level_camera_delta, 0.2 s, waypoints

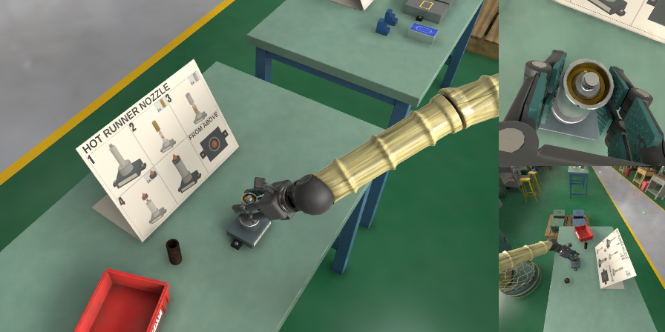R -3 964 710, -60 70 39, 54 -1 84, 44. Camera 1067, 0 75 66, 100 0 0

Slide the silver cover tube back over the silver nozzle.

R500500500500500500527
